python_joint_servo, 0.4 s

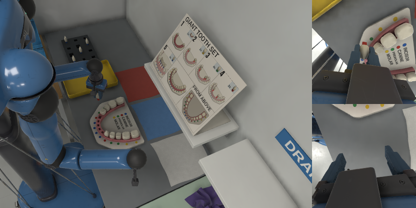R joints 27 -10 117 21 -114 -106, 339 -264 139, 2 36 -93, 100 -5 0, 94. L joints -16 -18 123 0 -105 71, 308 153 121, 0 1 -100, 82 -57 -1, 20. Torso joints 772. Base. Camera 163 -695 1252, 30 50 -81, 92 -38 10
right.servo_j([0.465, -0.183, 2.041, 0.367, -1.984, -1.855])
right.gripper.move(0.094)
left.servo_j([-0.274, -0.320, 2.144, -0.009, -1.830, 1.232])
left.gripper.move(0.020)
torso.move(0.772)
base.move(0.000, 0.000, 0.000)

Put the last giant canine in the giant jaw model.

left.servo_j([-0.585, -0.283, 2.083, 0.004, -1.800, 1.451])
left.gripper.move(0.000)
